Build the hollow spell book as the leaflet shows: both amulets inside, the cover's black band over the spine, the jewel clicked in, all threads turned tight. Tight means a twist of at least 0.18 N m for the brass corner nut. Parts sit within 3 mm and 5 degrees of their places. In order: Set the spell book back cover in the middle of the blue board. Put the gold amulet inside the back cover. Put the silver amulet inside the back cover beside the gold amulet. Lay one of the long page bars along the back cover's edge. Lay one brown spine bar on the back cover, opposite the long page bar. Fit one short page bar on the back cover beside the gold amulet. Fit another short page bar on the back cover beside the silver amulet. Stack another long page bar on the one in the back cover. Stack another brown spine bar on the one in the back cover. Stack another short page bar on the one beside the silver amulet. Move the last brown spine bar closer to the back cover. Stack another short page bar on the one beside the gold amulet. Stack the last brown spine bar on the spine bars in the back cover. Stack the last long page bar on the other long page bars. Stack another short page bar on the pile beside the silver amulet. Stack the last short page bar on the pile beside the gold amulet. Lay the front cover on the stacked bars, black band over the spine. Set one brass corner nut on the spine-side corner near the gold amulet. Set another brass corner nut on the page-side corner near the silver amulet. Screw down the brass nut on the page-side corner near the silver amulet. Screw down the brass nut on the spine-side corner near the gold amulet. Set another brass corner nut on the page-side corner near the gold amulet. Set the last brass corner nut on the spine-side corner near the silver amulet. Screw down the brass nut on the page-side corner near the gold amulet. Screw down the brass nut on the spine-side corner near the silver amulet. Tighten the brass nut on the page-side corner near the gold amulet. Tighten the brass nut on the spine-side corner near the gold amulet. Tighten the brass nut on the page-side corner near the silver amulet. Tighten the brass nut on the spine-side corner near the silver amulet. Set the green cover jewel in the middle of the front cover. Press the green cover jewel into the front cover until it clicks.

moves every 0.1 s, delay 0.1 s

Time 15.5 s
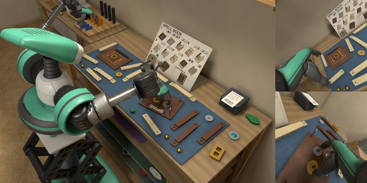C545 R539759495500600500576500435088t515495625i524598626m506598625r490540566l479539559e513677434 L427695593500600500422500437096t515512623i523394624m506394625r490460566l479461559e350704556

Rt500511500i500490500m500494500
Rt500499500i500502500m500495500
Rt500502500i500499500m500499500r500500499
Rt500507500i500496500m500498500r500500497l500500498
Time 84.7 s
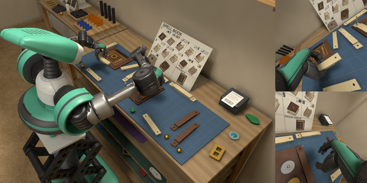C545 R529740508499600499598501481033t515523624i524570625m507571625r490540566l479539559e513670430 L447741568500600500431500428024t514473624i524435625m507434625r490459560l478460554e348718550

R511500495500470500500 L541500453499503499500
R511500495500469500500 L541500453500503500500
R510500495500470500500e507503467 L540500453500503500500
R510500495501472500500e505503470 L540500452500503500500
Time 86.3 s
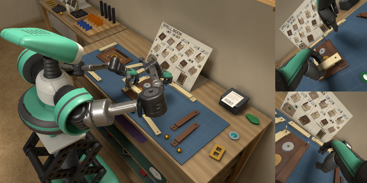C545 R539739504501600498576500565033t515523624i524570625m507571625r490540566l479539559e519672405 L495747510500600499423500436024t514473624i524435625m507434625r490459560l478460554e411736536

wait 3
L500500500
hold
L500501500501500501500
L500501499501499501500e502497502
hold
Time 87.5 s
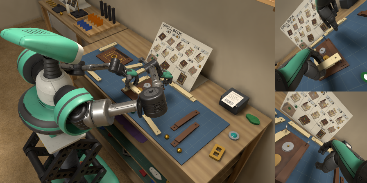C545 R539739504501600498576500565033t515523624i524570625m507571625r490540566l479539559e519672405 L495747510499600501424499435024t514473624i524435625m507434625r490459560l478460554e412736536

L500504500500500501500
L499503499
hold
L500500499
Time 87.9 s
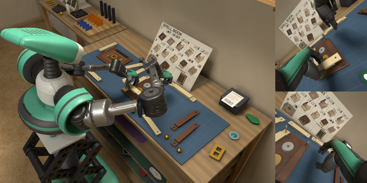C545 R539739504501600498576500565033t515523624i524570625m507571625r490540566l479539559e519672405 L495749510498600501424499435024t514473624i524435625m507434625r490459560l478460554e412736536

hold
L501501500
L501501501t501496499
L500501501
hold
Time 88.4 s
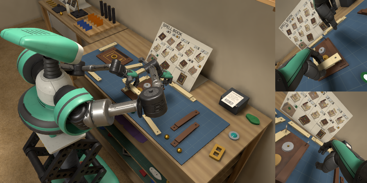C545 R539739504501600499576500565033t515523624i524570625m507571625r490540566l479539559e519672405 L495749510498600501424499435023t514473624i523435625m507435625r490459560l478460554e412736535

L499501501
L499501500
L499502499
L500502499
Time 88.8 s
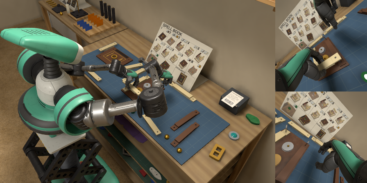C545 R539739504501600498576500565033t515523624i524570625m507571625r490540566l479539559e519672405 L495750510498600501424499435023t514473624i524435625m507435625r490459560l478460554e411736536

hold
hold
L500500500
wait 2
L499506500501500500500
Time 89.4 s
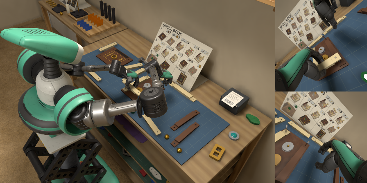C545 R539739504501600498576500565033t515523624i524570625m507571625r490540566l479539559e519672405 L495750510498600501424499435023t514473624i524435625m507435625r490459560l478460554e411736535

L499512499
L499518499501500501500
L499521499502500502500
L499519499
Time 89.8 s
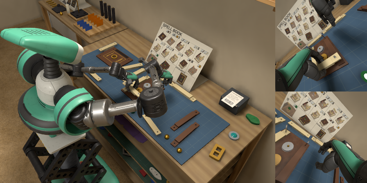C545 R539739504501600498576500565033t515523624i524570625m507571625r490540566l479539559e519672405 L495755510497600502424499435023t515473624i524435625m507434625r490459560l478460554e410738535

L500513500
L500507499
L501503498499500499500
L501501499498500498500t500501501i500500501m500500501r500501506l501501505
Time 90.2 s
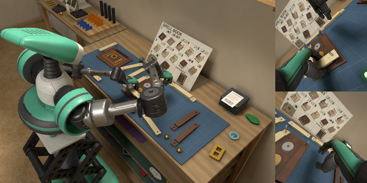C545 R539739504501600498576500565033t515523624i524570625m507571625r490540566l479539559e519672405 L495761510496600503424499435018t515470623i523437625m507436624r490459560l478460554e408739534

Li500498501m500499501
Lt500498500i500501500m500501500r500500502l501500502
Lt500496499m500502499r500499498l500499498
Lt500499500i500501500m500501500r500500501l500500501
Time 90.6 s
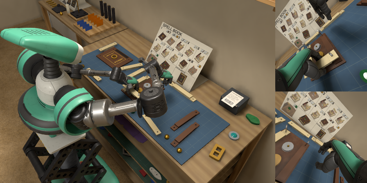C545 R539739504501600498576500565033t515523624i524570625m507571625r490540566l479539559e519672405 L495761510498600502424499435020t515470624i523436625m507435625r490460565l479461559e408740534

Lt500497500i500501500m500501500r500500501l500500501
Lr500501500l501500500
L500501501t500499500i500500499m500499500r500500499l501500499
L500502501499500499500t500503500i500497500m500497500r500500501l500500501
L499503501499501499500t500506500i500494500m500495500
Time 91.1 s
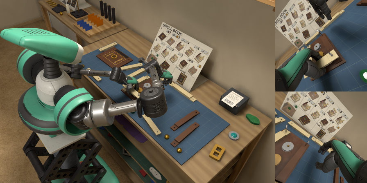C545 R539739504501600499576500565033t515523624i524570625m507571625r490540566l479539559e519672405 L495761510498600502424499435016t515469624i523438625m507437625r490460564l479461558e407740534

L499502501499501499500t500504500i500496500m500497500
L499502501499501499500t500506500i500495500m500495500
L500502501
Lt500503500
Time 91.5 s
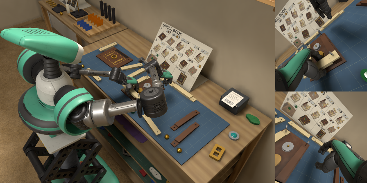C545 R539739504501600498576500565033t515523624i524570625m507571625r490540566l479539559e519672405 L495763510499600500424499436027t515474624i523432625m507432625r490459566l478461559e405741535

L500500500
Lm500499501
hold
hold
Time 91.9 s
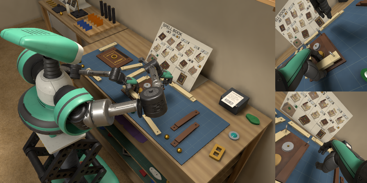C545 R539739504501600499576500565033t515523624i524570625m507571625r490540566l479539559e519672405 L495763510499600500423499436032t515477624i523430625m507430625r490459566l478461559e405741535

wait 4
L499500500t500502500i500498500m499496500
L499500499
L499500499m499496500
hold
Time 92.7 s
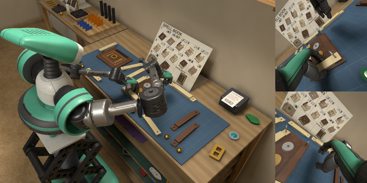C545 R539739504501600498576500565033t515523624i524570625m507571625r490540566l479539559e519672405 L495763510499600500423499436035t515478624i523428625m506428625r490459566l478461559e405741535

hold
Lm501498501
hold
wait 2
R500500508t500498500i500502500m500501500 L500493500
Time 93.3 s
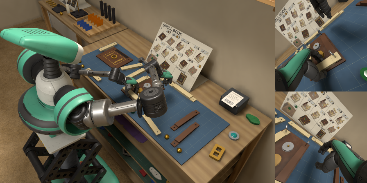C545 R539739504501600498576500565033t515523624i524570625m507571625r490540566l479539559e519672405 L494763510499600500424500436037t515479624i523428625m506427626r490459566l478461559e405741535

R500500518 L500484500m501499500
R500499533t500499500 L501469500
R500499547 L499457501m500502499
R499499557501500500500e489505554 L492452505
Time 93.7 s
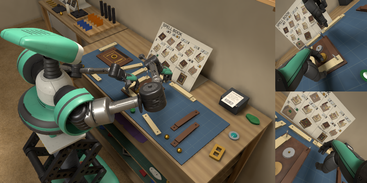C545 R539739514501600498576500565036t515521624i524572625m507572625r490540566l479539559e518672412 L495753510499600500423500436037t515479624i523428625m507426626r490459566l478461559e408739535

R499499562e483508557 L484455512
R499498563e477513560 L470469522
R498501562502500499500e471518560 L459486530e462498522
R498514554 L453497533e450501522
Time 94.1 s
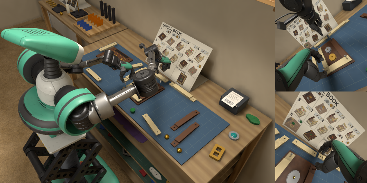C545 R539739540500600499576501565036t515521624i524572625m507572625r490540566l479539559e512676437 L486738517500600500423500436036t515479624i523428625m507427625r490459566l478461559e408735539

R499526543 L455499532500500500500e447500518
R500536524 L462501527
R501536509 L470500521
R502528501 L480500513
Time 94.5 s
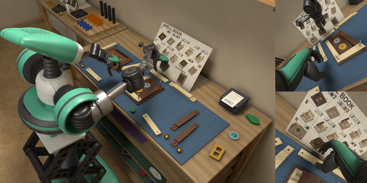C545 R539751555500600499576500564036t515521624i524572625m507572625r490540566l479539559e499688457 L468737530501600500423500436036t515479624i523428625m507427625r490459566l478461559e387734547

R501517499 L488500508
R500508499
hold
R500500500 L500500500
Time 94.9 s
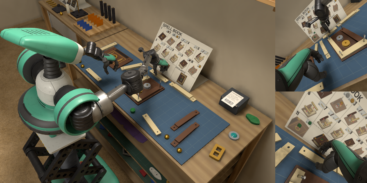C545 R539758555500600500576499564036t515521624i524572625m507572625r490540566l479539559e497693458 L463737533500600500423500436036t515479624i523428625m506427625r490459566l478461559e379734549

hold
hold
R500499500500499500500
hold
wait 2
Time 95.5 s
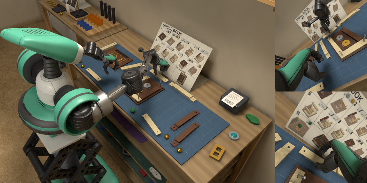C545 R539757555501600500576499565036t515521624i524572625m507572625r490540566l479539559e497693458 L463737533500600500423500436036t515479624i523428625m506427625r490459566l478461559e379734549

R500504499e501507499
R500508499e500510499
R500512500e498512501
R499513501t500503500i500497500m500497500e496513502
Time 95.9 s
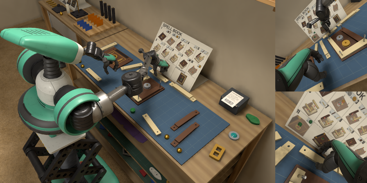C545 R539760555500600500576500565036t515521624i524572625m507572625r490540566l479539559e497696457 L463737533500600500423500436036t515479624i523428625m506427625r490459566l478461559e379733549

R499512501t500508500i500495500m500492500e496511501
R500507500t500505500i500495500m500495500e498507501
Rt500504500i500494500m500495500
R500501499t501500500i500499500m500499500
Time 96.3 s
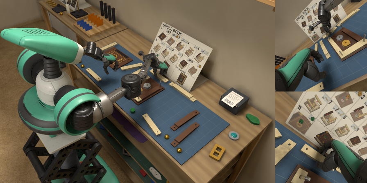C545 R539764555500600500576500565028t515526624i524568626m507568626r490540566l479539559e496700458 L463737533500600500423500436036t515479624i523428625m506427625r490459566l478461559e379734549

Rt501504499i499498499m500497499r500500498l500500499
Rr500500497l500500498
Rt500506499i500498499l500500497
Ri500498500r500500497
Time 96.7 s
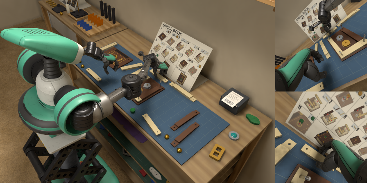C545 R539764555500600500576500565026t515526624i523567625m507567625r490540564l479539557e496700458 L463737533500600500423500436036t515479624i523428625m506427625r490459566l478461559e379734549

Rr500501498l500501498
Rm499497499r500501498
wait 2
R500494500
R500485500e503497497
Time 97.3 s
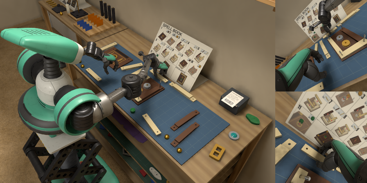C545 R539764555500600500576500565025t515527624i524567625m506566625r490541561l479540555e496700458 L463737533500600500423500436036t515479624i523428625m507427625r490459566l478461559e379734549

R500472500e507491495
R499462499
R496455493
R492455485
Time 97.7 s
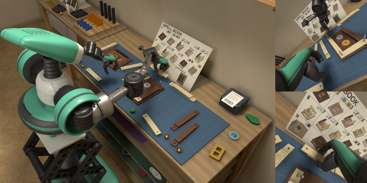C545 R539751555501600500576499565024t515527624i524567625m506566625r490541561l479540555e499696456 L463737533500600500423500436036t515479624i523428625m507427625r490459566l478461559e379734549

R485469473
R480487463500501501500e529486460
R482504466t499503499
R486513476
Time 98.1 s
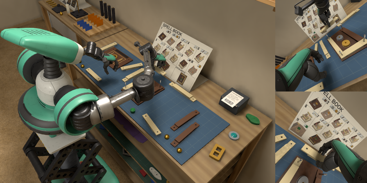C545 R532741543501600501577498564024t515527624i524566625m506566625r490541561l479540555e510688442 L463737533500600500423500436036t515479624i523428625m506427625r490459566l478461559e379734549

R492515488
R497511496
R500506499
R500502500
